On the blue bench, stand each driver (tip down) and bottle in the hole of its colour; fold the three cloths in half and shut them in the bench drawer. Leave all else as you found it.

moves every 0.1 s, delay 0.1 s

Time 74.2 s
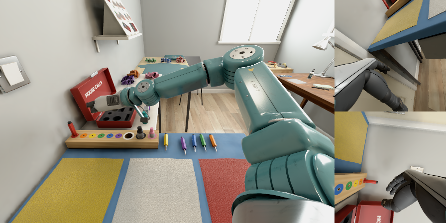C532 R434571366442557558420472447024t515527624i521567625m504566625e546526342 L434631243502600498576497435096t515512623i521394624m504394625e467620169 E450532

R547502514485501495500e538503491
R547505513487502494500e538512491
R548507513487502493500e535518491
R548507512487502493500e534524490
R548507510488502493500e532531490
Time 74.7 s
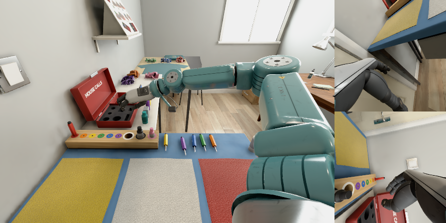C532 R459574372449576541416467457024t515528624i521567625m504566625e566531337 L434631243502600498576497435096t515512623i521394624m504394625e466620169 E450532

R548508508489503493500e528533488
R548510506489503493500e525531487
R548509505489504492500e522527487
R548509504490504492500e520521486
R549510503490504492500e518514485 Le500498498
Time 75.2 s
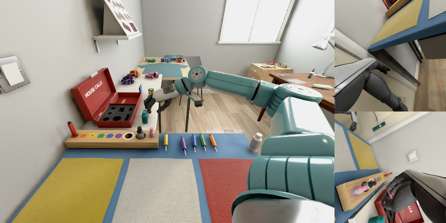C532 R485579374461588526410470468024t515528624i521567625m504566625e581547331 L433631243502600498576497435096t515512623i521394624m504394625e466621169 E450532

R549510503490504492500e517510486
R548511501490504492500e515510486
R547510500490505492500e513513486
R546510498490505492500
R545511496490505492500
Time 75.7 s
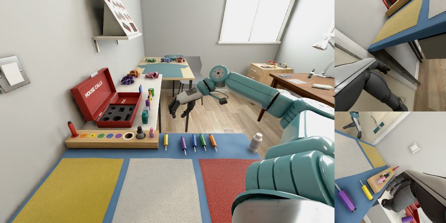C532 R511584373474596512405477480024t515528624i521567625m504566625e589554323 L433631243502600498576497435096t515512623i521394624m504394625e466620169 E450532

R545512494490506492500
R545511494490506492500
R545512494490506492500
R544512494490506492500
R540513494491505492500e506504491
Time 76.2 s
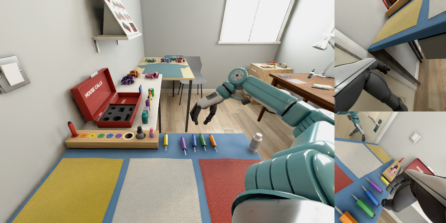C532 R535591369488599495401487494024t515528624i521567625m504566625e595559315 L433631243502600498576497435096t515512623i521394624m504394625e466620169 E450532

R532516495493504493500e504505493
R522521497495503495500
R512524498
R506523499
R502519500500500500500
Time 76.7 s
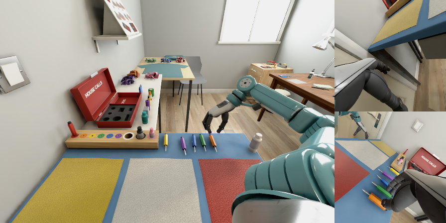C532 R548602367495599486400495500024t515528624i521567625m504566625e598561310 L433631243502600498576497435096t515512623i521394624m504394625e466620169 E450532

R500513500
hold
hold
hold
hold
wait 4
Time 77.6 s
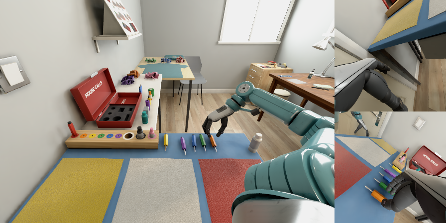C532 R548605367495599486400495501024t515528624i521567625m504566625e598561310 L433631243502600498576497435096t515512623i521394624m504394625e466620169 E450532

R500507500
R499513500
R499515500
R500513500
R500510500
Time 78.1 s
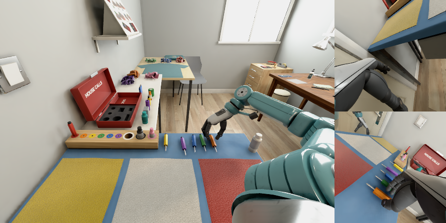C532 R548611367495599486400495501024t515528624i521567625m504566625e598562310 L433631243502600498576497435096t515512623i521394624m504394625e466620169 E450532

R500506500
R500503500
R500501500
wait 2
Rt500504500i500495500m500495500
hold
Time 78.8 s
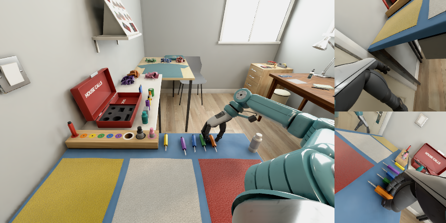C532 R548613367495599486400495501024t515528624i521567625m504566625e598562310 L433631243502600498576497435096t515512623i521394624m504394625e466620169 E450532

Ri500495500m500495500
Rt500503500i500495500m500495500
Rt500498500i500494500m500499500
Rt500503499i500497499m500499499
Rt501509497i499496497m500498498
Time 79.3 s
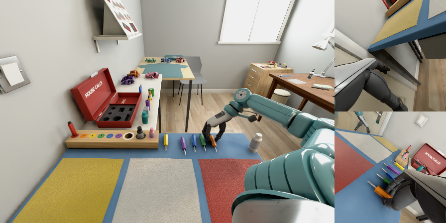C532 R548613367495599486400495501016t515530624i521561626m504561626e598562310 L433631243502600498576497435096t515512623i521394624m504394625e466620169 E450532

Rt501515496i499494497m501496498
Rt501513497
hold
Rt501511497
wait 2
R499499500
R499497500
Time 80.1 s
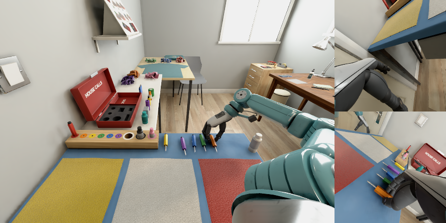C532 R548613367495599486400495501014t515532624i521560625m505561625e598562310 L433631243502600498576497435096t515512623i521394624m504394625e466620169 E450532

R500494500t501512497i500492498m500495499
R501492500t500509498i500494499
R500490499t500501500i500498500m500498500
R500488499t499499500i500499500m500498499
R500491500t500500501i500499500m500499500
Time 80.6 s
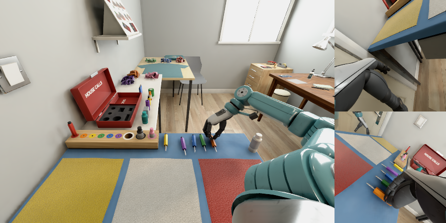C532 R548609367495599486400495500001t516540622i521554624m505557624e598562310 L433631243502600498576497435096t515512623i521394624m504394625e466620169 E450532

Rt500503500i500498500m500498500
Rt500499501i500499501m499498501
Rt500501501i500499501m499497501
Ri500498501m500497501
Rt500502501i500497500m500496500
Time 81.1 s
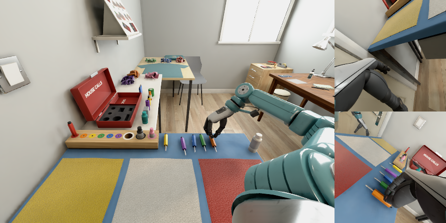C532 R548607367495599486400495501000t515539623i521554625m504554625e598561310 L433631243502600498576497435096t515512623i521394624m504394625e466620169 E450532

Rt500503501
Rt499500500m500499500
Rt500498499i500501500m500503500
Rt500493500i500508501m500509501
Rt500488500i500513501m500512500
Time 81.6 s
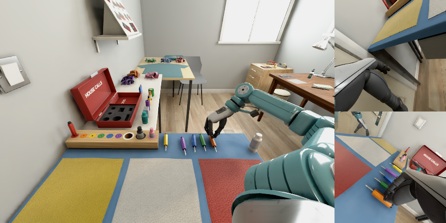C532 R548607367495599486400495501000t515539624i521553626m504553625e598561310 L433631243502600498576497435096t515512623i521394624m504394625e466620169 E450532

Rt500489500i500514500m500512500
Ri500508499m500508500
hold
hold
hold
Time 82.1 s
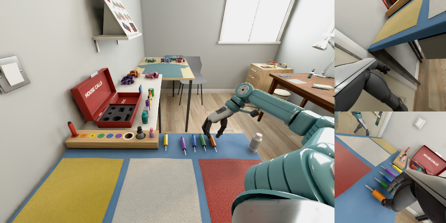C532 R548607367495599486400495500024t515527624i521567625m504566626e598561310 L433631243502600498576497435096t515512623i521394624m504394625e466620169 E450532

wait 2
R500506502502500500500
R500511503503501499500
R500512503504501499500
R500510502
R500508501
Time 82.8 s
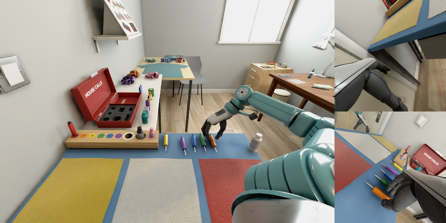C532 R548610368496599490400496501024t515527624i521567625m504567626e598562310 L433631243502600498576497435096t515512623i521394624m504394625e466620169 E450532

R500506501501500500500
R500504501
R500503500
hold
hold
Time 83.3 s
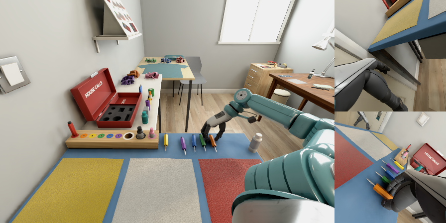C532 R548613368496600492400496501024t515527624i521567625m504566625e598562310 L433631243502600498576497435096t515512623i521394624m504394625e466620169 E450532

Rt500505500i500495500m500495500
hold
Ri500495500m500494500
Rt500506500i500495500m500494500
Ri500495500m500494500
Rt500504500i500495500m500494500
